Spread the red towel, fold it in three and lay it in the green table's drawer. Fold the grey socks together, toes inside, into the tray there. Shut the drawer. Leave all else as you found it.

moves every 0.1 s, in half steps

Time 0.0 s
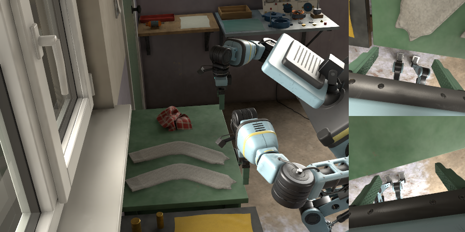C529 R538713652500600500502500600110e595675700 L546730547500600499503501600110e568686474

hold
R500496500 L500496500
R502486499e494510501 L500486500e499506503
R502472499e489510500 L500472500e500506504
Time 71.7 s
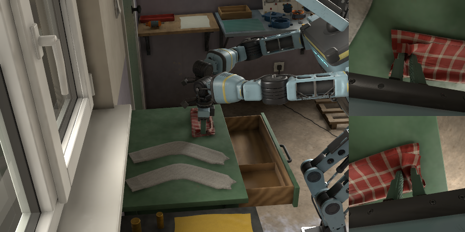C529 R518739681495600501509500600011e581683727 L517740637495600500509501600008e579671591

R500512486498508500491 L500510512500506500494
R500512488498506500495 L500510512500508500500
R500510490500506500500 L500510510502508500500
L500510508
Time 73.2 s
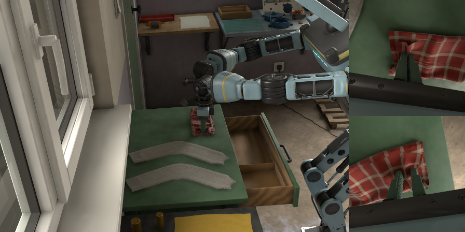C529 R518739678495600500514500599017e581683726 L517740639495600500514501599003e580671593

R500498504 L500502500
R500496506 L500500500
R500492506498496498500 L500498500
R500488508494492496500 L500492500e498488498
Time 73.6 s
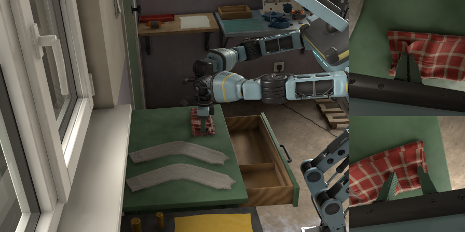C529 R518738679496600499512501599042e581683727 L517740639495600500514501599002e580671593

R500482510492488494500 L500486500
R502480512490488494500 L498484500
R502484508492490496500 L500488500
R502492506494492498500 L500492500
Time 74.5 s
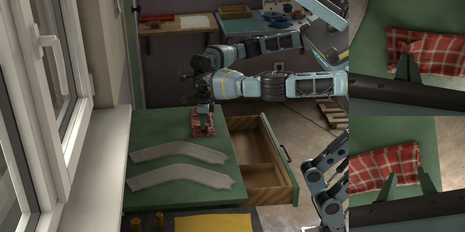C529 R518734682500600493504507600042e582681730 L517737639495600500514501599002e579668592

R502508516502504500500 L500510500
R502510516502506500500 L500512498500500500540
R500512512 L500508496
R500514506502502500500 L500502492
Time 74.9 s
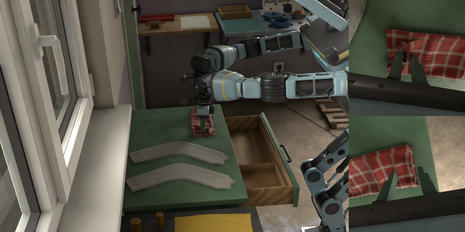C529 R519736685499600494507506600042e582682731 L517738639495600500514501599018e580669592

R500514502 L500496488502498498500
R502514500 L500490484504494496500
R500514500 L501484478508490496500
R500514502 L501482476508488494500
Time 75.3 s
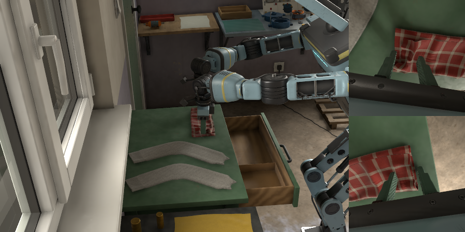C529 R519739685500600494507506600042e583683731 L517736634498600503508497600042e579668587

R500510500 L501484478508490494500
R500508500 L502490486506492496500
L500494492
hold
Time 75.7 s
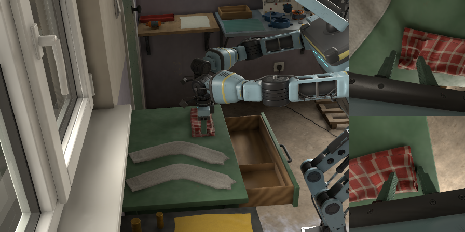C529 R519740685499600494507506600042e583684731 L517734632500600507503493600042e578668582

hold
hold
hold
R500508500500500498491 L500504504500500498503
R500508500502502498482 L500508506498498498500
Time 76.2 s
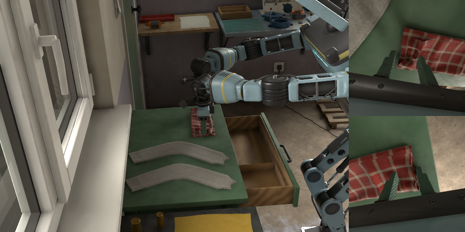C529 R519740685500600494507506600037e583684731 L517734632500600507503493600044e578668582

R500508498 L500512510
R502510498500502500490 L498514510498498500500
R500510496500502500500 L498514508
R500510496500504500492 L498514506
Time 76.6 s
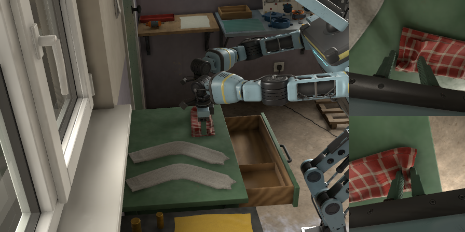C529 R518739684499600494509506599010e582684730 L517737634501600505502495600045e579669586

R500508494 L498516502
R502510494498502498500 L500516500
R500508490 L500514500
R500508490498502500500 L498514500
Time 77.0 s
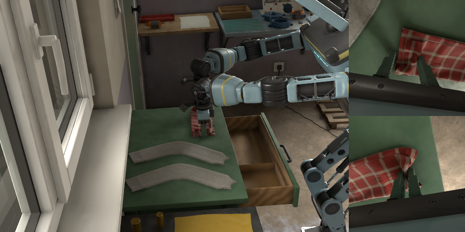C529 R518739683500600493511507599008e582684729 L517740634501600505502495600045e579671587

R500508490496502500500 L498512500
R500508494496502500500 L500510500
hold
hold
hold
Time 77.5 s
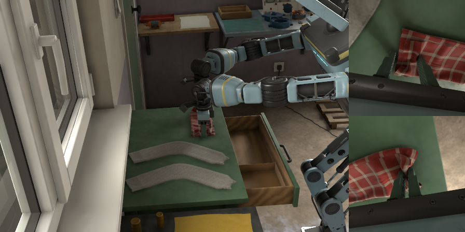C529 R518739682499600491512509599008e582684729 L517740634500600505502495600045e579672588

L500510500498500498490
L500510500498502498481
L500510504500502500500
R500506498 L500510502500502500490
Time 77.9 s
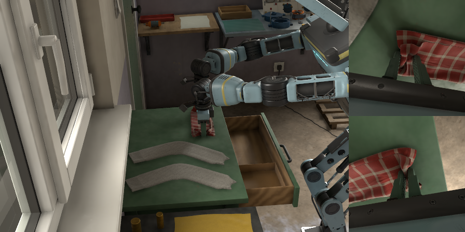C529 R518739682499600491512509599007e582684729 L517740635500600504503496600026e579672589

L500510502
L500510504500502498491
L500510506
R500504500 L500510506500502500495
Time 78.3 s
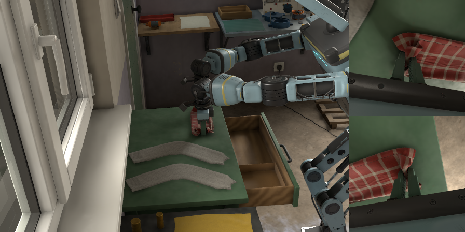C529 R518739682499600491512509599007e582684729 L517740636500600505504495600010e580672591

L500510506502502500495
L502510506502502498500
R500502498 L502510506502502498500
L502510508504504500500
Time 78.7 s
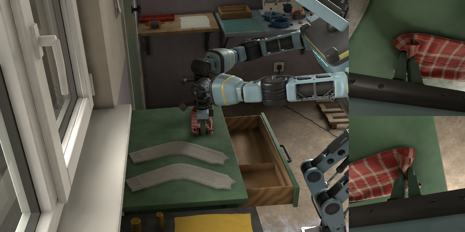C529 R519739682499600491512509599007e582684730 L517740637500600506506494600005e580672591

L502510504502502500490
hold
L502510502
hold
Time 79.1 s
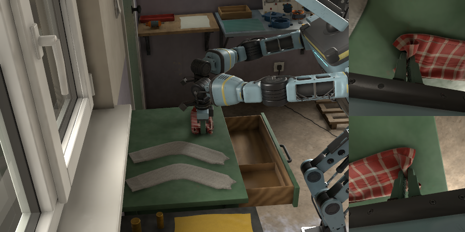C529 R519739682499600491512509599007e582684730 L517740637500600507507493600005e580672591

L502508502
R500494500502500500500 L502500502
R500486500504496502500 L504490502496500500500
R502474500508494502495 L504472500494498504500e494474488
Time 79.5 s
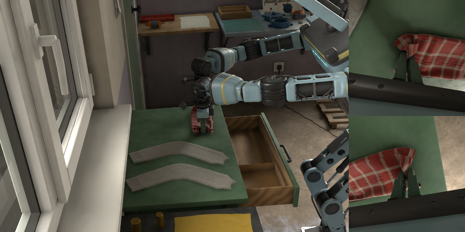C529 R519738682499600493510507599006e582684730 L517739638500600505507495600004e580672591

R504466502510492502500 L506458500492498506500e492464486
R504468500510492504500 L504462498492498504500
R502480500508494502500 L502476500
R500490500 L500488500498500500500
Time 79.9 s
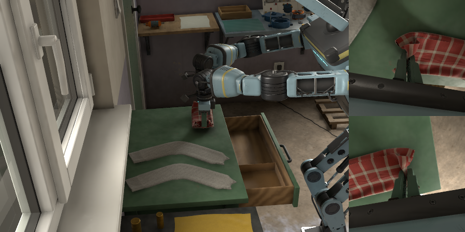C529 R519732682497600500505500600004e581680730 L518732638497600501505499600004e579666589

L500496500
hold
hold
R512498496 L512496494
R528494489e506498518 L528492487
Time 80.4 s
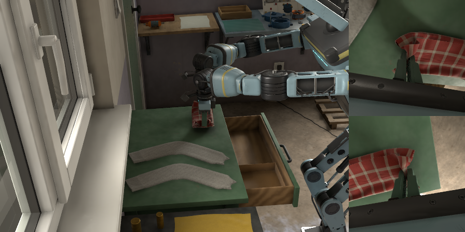C529 R520731682497600500505500600004e581680730 L519732637497600501506500600004e578665587

R549488477e507498522 L549486477
R563484470 L569484470500498500500
R577486464500498502500 L583486462e505470404
R585494460500496502500 L591492458498496502500
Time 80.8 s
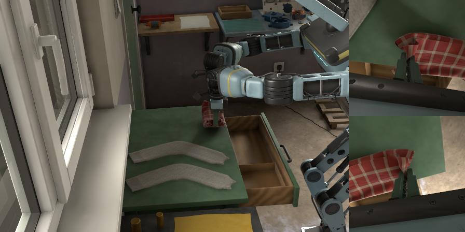C529 R533729676496600500505500600004e584681735 L532729631496600501505499600004e578660568

R589500460500494502500 L595498457498492502500
R589504460500492502500 L595504457500492502500
R587518460500492502500e508516502 L591520456500492502500
R581532462500494500500e506520496 L587534458498494500500
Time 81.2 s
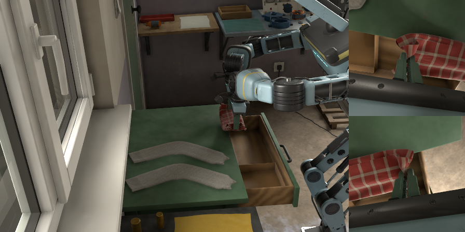C529 R552730668493600500500500600004e586685738 L552730622493600500499500600004e582657550

R571552466500496496500 L577552464498496496500
R563570472 L565570470e513532468
R545582481500500496500 L547582479500500496500e508538482
R528590489 L528590487e504546498
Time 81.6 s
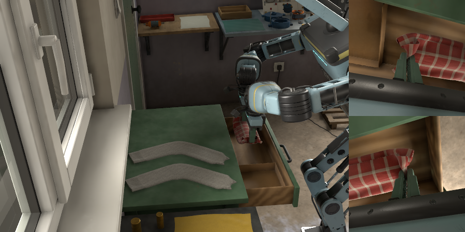C529 R566744661496600500498500600004e588693735 L566744615495600500498500600004e585663544

R514590494 L514590492e502550506
R504582500 L504584496e500548514
R500566502 L500568498e500538514
R500548502 L498552500
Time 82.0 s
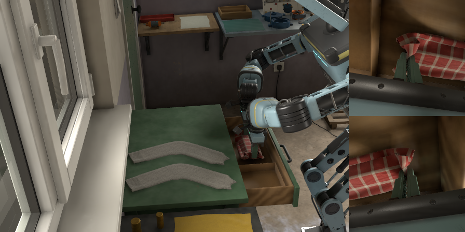C529 R567761661497600500498500600004e592700734 L568761614496600500498500600004e585673545

R498530502 L500534498
R500518502 L500522498
R500510502
L500504500
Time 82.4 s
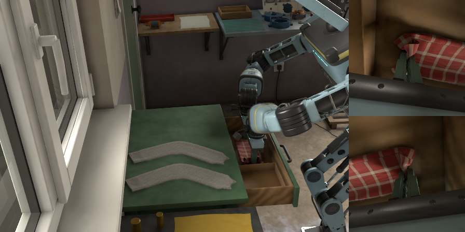C529 R567766661496600499499501600004e593702734 L568766614496600500498500600005e586677546

hold
hold
R500500506502498500517 L500500494498500498518
R500500510502500500536 L500500490498500500536
R500500516500500500500 L500500484500500500500
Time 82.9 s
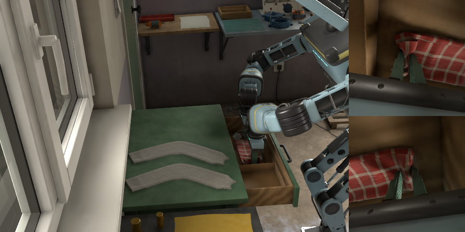C529 R567765662496600500498500600027e593702734 L568767613496600499498501600020e586676546

R500500518 L500500482
R500500516 L498500484
R500500510 L500500488
R500500506 L500500494
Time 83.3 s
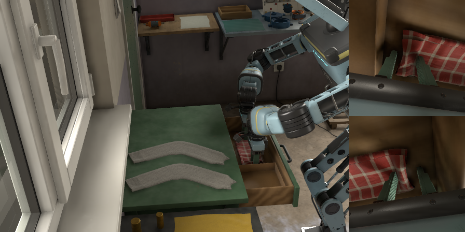C529 R567765665496600500498500600041e594702737 L568766610496600500498500600041e587676543

hold
hold
hold
R500500504500500500490 L500502496500500500491
R500502508500500500481 L500502490500500500482
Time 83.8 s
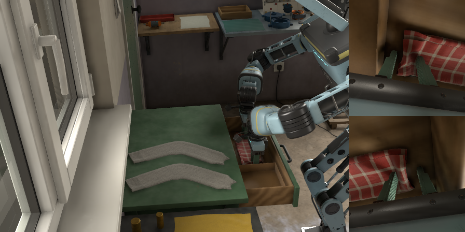C529 R567765666496600500498500600039e594701738 L568767609496600500498500600039e587676542

R500502514 L500502486
R499502522 L501502480
R499504524 L501502478
R499504522 L501502478
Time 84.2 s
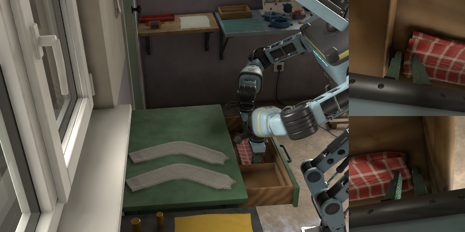C529 R567765669496600499498501600022e595701741 L568766606496600500498500600023e589676539

R500496516 L500496484
R500484512 L500484490e500484492
R498460506e492478508 L500460496e500470490
R498438502e486468508 L502438498e500460488
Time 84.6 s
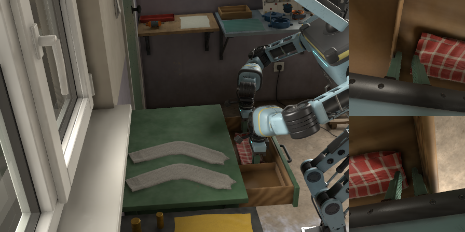C529 R567761671496600500498500600022e595699743 L568762604497600500498500600023e589672537

R500418500 L500418498
R500408500 L500408500
R498402506500498500500 L498402494500502502500
R496408518500496500500 L498408482500506502500e517446472
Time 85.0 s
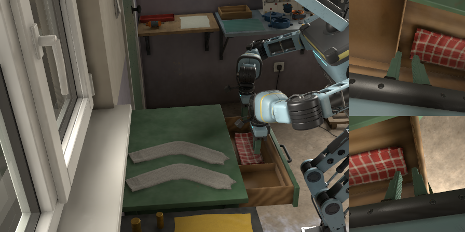C529 R567742672496600500497500600022e592691745 L568743603496600500499500600023e591662533

R491424542500488504500 L495424456500512504500e533452453
R486440568498480508500 L492438432502520508500e552462435
R484448582498474508500 L492446418502524510500
R484450586498474508500 L492448414502524510500
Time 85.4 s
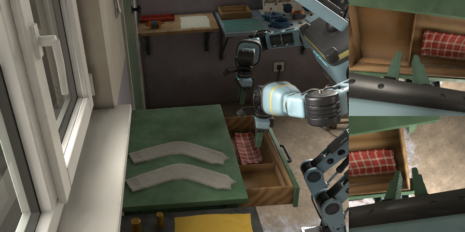C529 R564728685491600498484501599022e597682757 L567729590491600502512499599023e601654520

R482448586498474510500 L490446414502524510500
R484452582500474510500 L490450416500524508500
R488462568500480508500e547466545 L492460432500520508500
R491474548500486504500e533474531 L495474452500514506500
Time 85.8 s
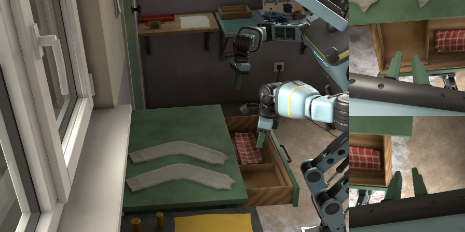C529 R561718701485599494467500594022e609674770 L565718573484599505528500596023e617652507

R493488524500492502500 L497488476500508502500
R498498508 L498496492
hold
hold
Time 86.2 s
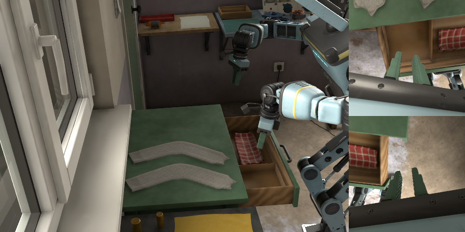C529 R561716705484599494463500593022e611672772 L565716570484598505532500595023e620652505

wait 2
B501501500
B504504501
B507509502
B510514502
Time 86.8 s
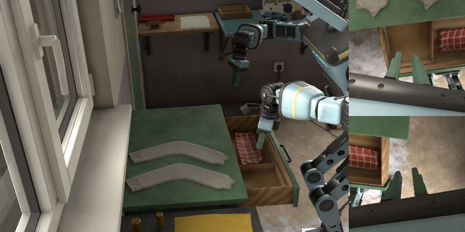C529 R559716703484599494463500593022e609672769 L563716568483598505531500595023e619652503

B513518503
B517522504
B519526505
R498500498 B522529505
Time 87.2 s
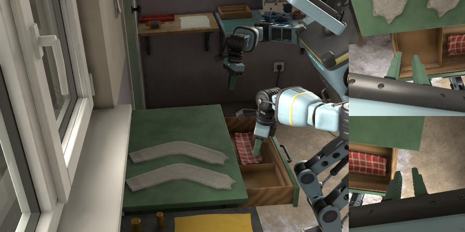C529 R552717692484599494462500593022e601672759 L558716557483598505530500595023e614652493

B524532506
B525534506
B526536507
B528537507
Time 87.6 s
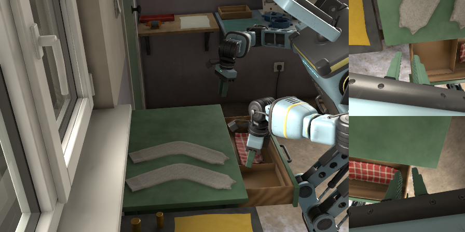C529 R541716675484599493460500592022e589672743 L549716540483598505528500596023e606652477

B529538507
B528538506
B528537507
B527536507
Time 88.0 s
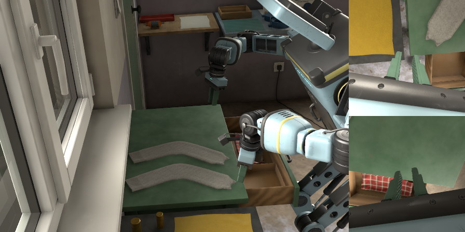C529 R528716655485599493458500591022e575672724 L539717520483598505526500596023e598652459

B525534506
B523532505
B522529505
B520526505
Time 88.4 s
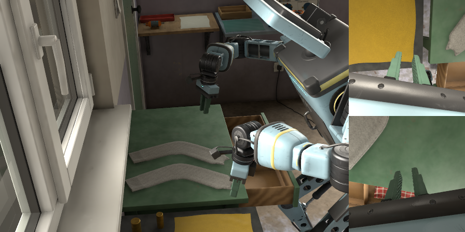C529 R518716638485599493457500590022e564672708 L531716504483598504525500597023e591652444

B517523504
B514519504
B510514503
B507509502
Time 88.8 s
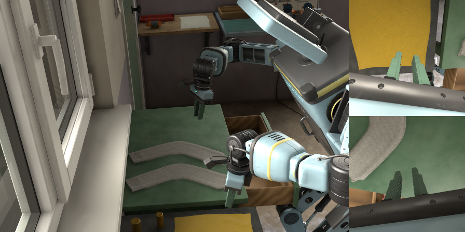C529 R512716628485599493456500590022e557672698 L527717494483599504524500597023e587652434

B503504500
hold
hold
hold
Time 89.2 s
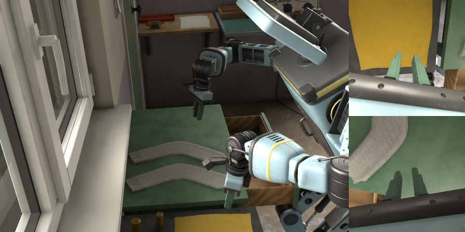C529 R511716627485599493456500590022e556672697 L526716493483598504524500597023e587652433

hold
R498500498500500500504 L500502502500500500512
R490502495500500502500 L500502514500496500500
R479504490500502504500 L503504528500488498500
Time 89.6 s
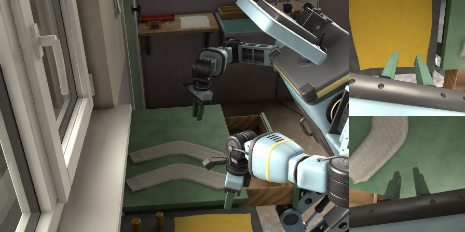C529 R511716626485599493456500590026e556673697 L526717493483598504523500597033e586652433

R462508478497502506500 L502508553502480496500
R445512468497504508500 L504510575502472496500
R436514463497504510500 L504512589502466496500e424490548
R430514462497504510500 L506514595505464494500
